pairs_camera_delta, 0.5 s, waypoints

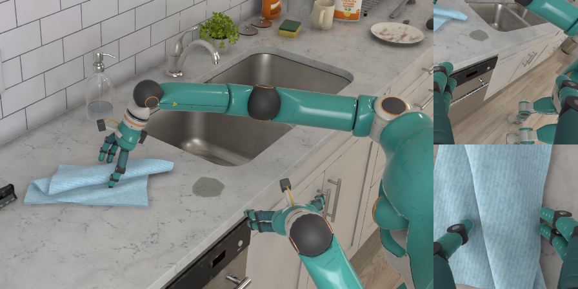R -272 62 1829, -46 78 43, -26 -58 77, 85, tips 0 -51 146, 12 51 147, -12 51 147. L 139 131 1467, -9 -10 99, 96 -27 6, 126, tips 0 75 145, 12 -74 147, -12 -74 147. Camera 1971, 5 -85 -52

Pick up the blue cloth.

R: position x=-1 y=+6 z=+3 grip=+1 thumb thumb_x=+0 thumb_y=+0 thumb_z=+0 index index_x=+0 index_y=+0 index_z=+0 middle middle_x=+0 middle_y=+0 middle_z=+0 | L: position x=+0 y=+0 z=+0
